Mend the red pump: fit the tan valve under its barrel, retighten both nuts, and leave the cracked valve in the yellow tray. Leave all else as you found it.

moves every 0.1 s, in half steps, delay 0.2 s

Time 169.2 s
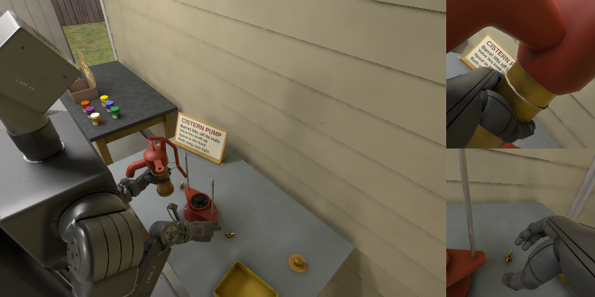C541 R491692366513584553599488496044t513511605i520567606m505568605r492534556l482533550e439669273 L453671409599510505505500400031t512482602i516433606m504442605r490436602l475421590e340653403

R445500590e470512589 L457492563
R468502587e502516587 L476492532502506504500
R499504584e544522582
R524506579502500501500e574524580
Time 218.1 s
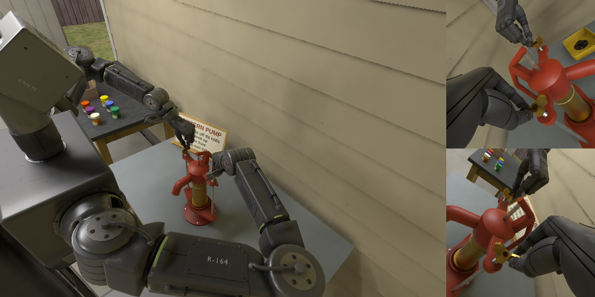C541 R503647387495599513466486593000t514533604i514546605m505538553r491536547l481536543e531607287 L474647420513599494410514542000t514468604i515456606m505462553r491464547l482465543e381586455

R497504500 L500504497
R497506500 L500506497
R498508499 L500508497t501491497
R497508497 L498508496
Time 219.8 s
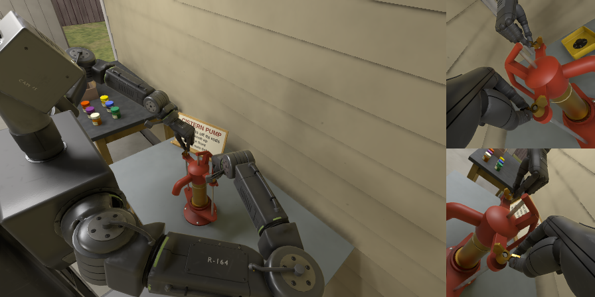C541 R503649386495599513466486593000t513533604i514546605m505538553r491536547l481536543e531609287 L474650420513599494410514542000t513468604i514456606m505462553r491464547l482465543e381587455

Rt500499500i500501500 Lt500501500
Rt500498500i500502500 Lt500501500i500498501
R498500499t500498500i500502500 Lt501502500i500497501
Rt501497500i500503500 Lt501502499i500496500
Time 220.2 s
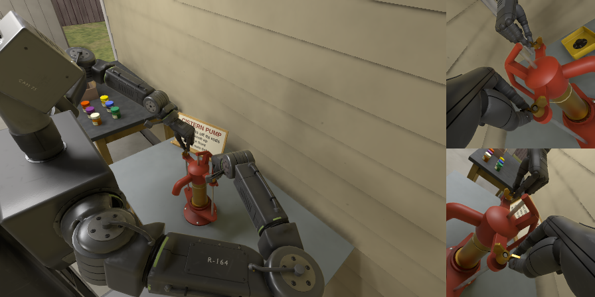C541 R503649386495599513466486593000t513532605i514547606m505538553r491536547l481536543e531609287 L474649419513599494410514542000t513471605i514456606m505462553r491464547l482465543e381587455

Rt500492500i499508500m500499504r500499503l500499503 Lt500508499i499489499m500501503r500501503l500501503
Rt500487500i499513500 L498500499t499513500i498486499m500501506
Rt499485500i499515500m500499507r500498506l500499503 Lt499517501i498482499m500501507r500501506l500502505
Ri499511500r500500503l501498504 Lt500511500m500500505r500501504l500500503
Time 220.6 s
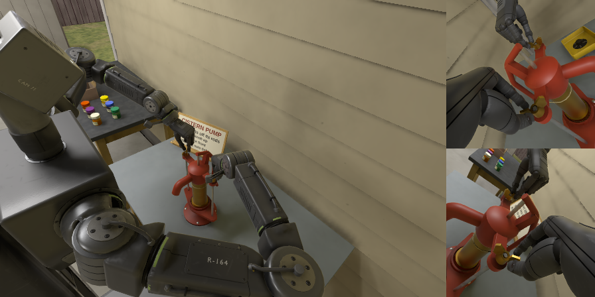C541 R502649386495599513466486593008t513525605i514554606m505537555r491535549l481535545e531609287 L474649419513599494410514542009t513477604i514448606m505463555r491465549l482466545e381587455

Rm500500505r500500503 Lt500505500m500500504r500500503l500500503
Rt500497500r500500502l500499502 Lr500500502
Rl500500501
Rr500500502l500500502 Lm500500501r500500502l501500501
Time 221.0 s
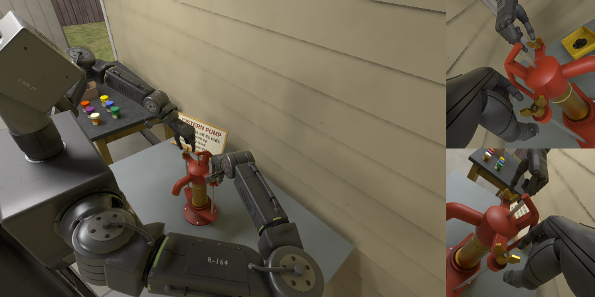C541 R503649386495599513466486593024t512514605i513565606m505536561r491535553l482533548e531609287 L474650419513599494410514542026t513487604i512435606m505464561r491466553l481466548e381587455

hold
Rr500500501
Rr500499501 Lr500501501l500501501
hold
hold
R498500499 L500500497
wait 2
R497502495 L494502495
R493504489 L488504490
R490508484 L481508485
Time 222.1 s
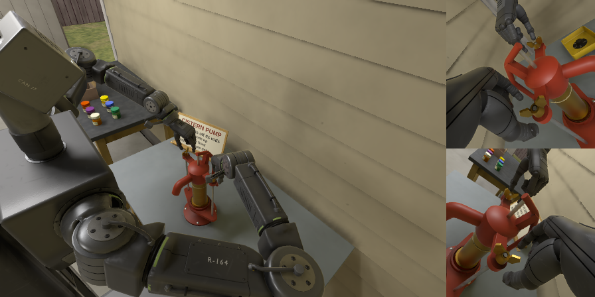C541 R503650386495599513466486593025t512513605i513565606m505536562r491534556l482533550e531609287 L474650419513599494410514542026t513487604i512434606m505464562r491466556l482467550e381587455

R488512483 L478510482
R495512483e499498489 L475510483e483516502
R510508488 L474508481e479518501
R524502483 L467504484e474520497
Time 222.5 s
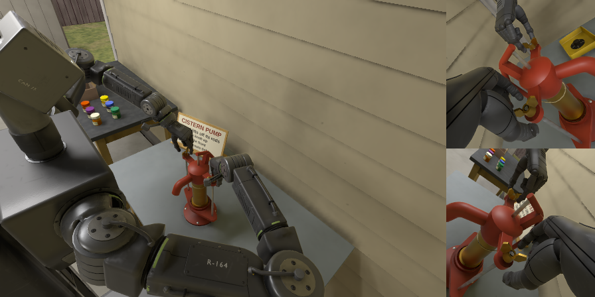C541 R501651384495599513466486593025t513513605i513565606m505536562r491534556l482533550e531609285 L471651417513599494410514542026t513487604i512434606m505464562r491466556l482467550e379588455

R533500475 L456502488
R526500462 L451500504
R509500448 L454500525
R485500449 L474498541
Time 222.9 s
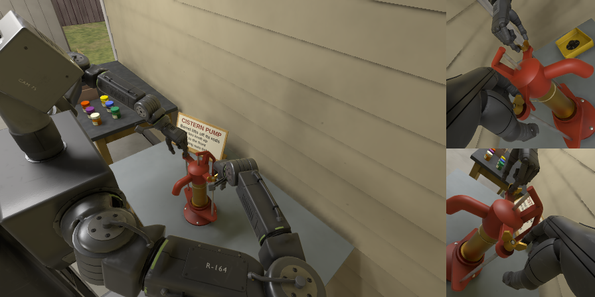C541 R505652381495599513466486593026t513513605i513567606m505536562r491534556l482533550e530608282 L466652415513599494410514542026t513487604i512433606m505464562r491466556l482467550e375590455

R461498459i500496499 L498500550i501506499
R449498484i501494499 L523498544i501507499
R444500509 L545500531i500508499
R455502533i502496500 L555500508
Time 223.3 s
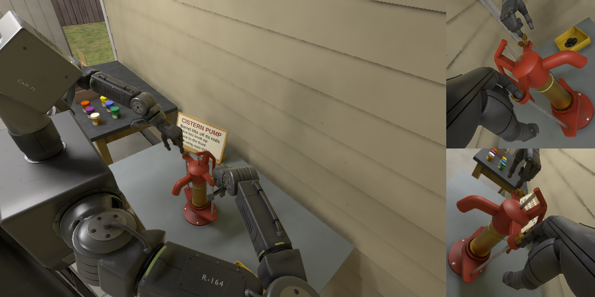C541 R502652374495599513467486593026t513513605i511567605m505536562r491534556l482533550e528608274 L463652422513599494410514542026t513487604i514434605m505464562r491466556l482467550e368593454

R477502551 L552502483i498501500e568478511
R503500554 L534500461i498497500
R529498544i500503501e509496543 L510498446i498494501
R545498521i499504501 L483498445i499494501
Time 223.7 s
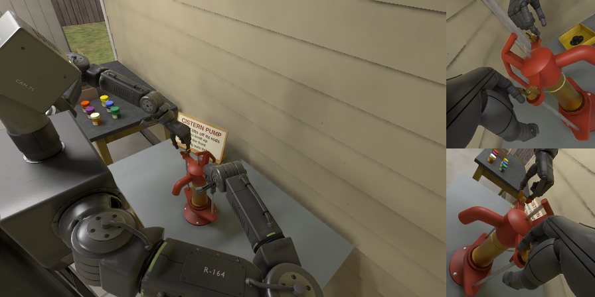C541 R497652379495599513466486593023t513513605i514561605m505536562r491534556l482533550e530609280 L470652423513599494410514542022t513487604i513441604m505464562r491466556l482467550e375591455

R552498496i499505501 L458498456i500494501
R545498472i499505500 L445498482i500495500
R529498454i499503500 L445500507i501498500
R506500445 L459500531
